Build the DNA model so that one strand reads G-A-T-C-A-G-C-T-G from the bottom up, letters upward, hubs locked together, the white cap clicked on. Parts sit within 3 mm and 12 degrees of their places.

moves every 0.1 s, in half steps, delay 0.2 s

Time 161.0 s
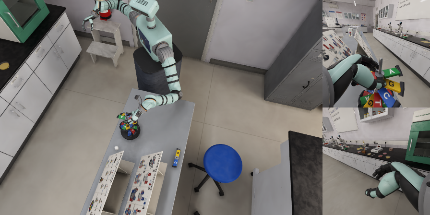C561 R358774581500564423400500500038t513514605i520565606m506564605e408782675 L448804400427567513519502598036t513484605i521436605m505436606e534816456

L538464496i499500500
L542462493500496500500
L547468492500492500500
L552486486500488500500
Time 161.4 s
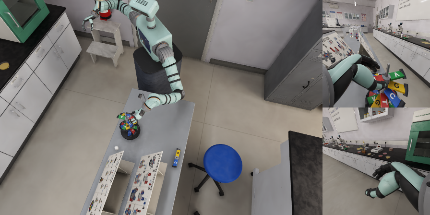C561 R358774581500564423400500500038t513514605i520565606m506564605e408782675 L455797398427567512519502598037t513486605i520436605m506435606e538813455

L559508480500480500500
L568526476500472500500e519528534
L573534472501468502500e515536540
L571538471501464502500e510536539
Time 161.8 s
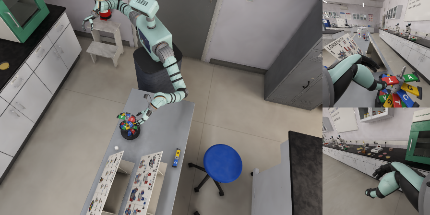C561 R358774581500564423400500500038t513514605i520565606m506564605e408782675 L467797394426567503506502600038t513486605i520436605m506435606e544811457

L567540472500464500500
L563538473500464500500
L563534471499462502500
L561532471499462502500
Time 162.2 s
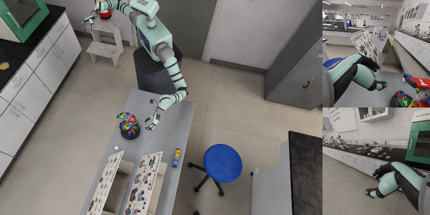C561 R358774581500564423400500500038t513514605i520565606m506564605e407782675 L482805387426566484480501598038t513486605i520436605m506435606e547819465

L558530470500462500500
L558528468500462500500
L557526466498462501500
L556528469498464501500
